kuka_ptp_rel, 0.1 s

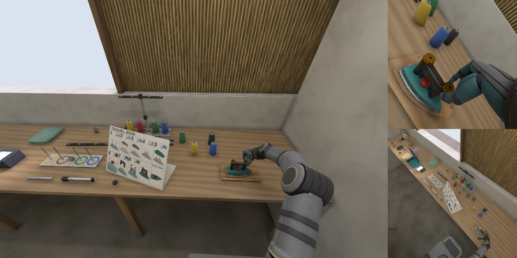R joints 34 54 22 74 12 25 -50, 630 -125 900, 1 0 -100, 96 27 1, 17, tips 15 18 105, 13 58 105, 6 37 59. Torso joints 584. Base. Camera 27 162 1575, 80 3 -59, 4 -100 0

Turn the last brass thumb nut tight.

GRIP(13.0)
SET_thumb({thumb_x -5.5, thumb_y 3.2, thumb_z 0.1})
SET_index({index_x 4.9, index_y -2.8, index_z 0.0})
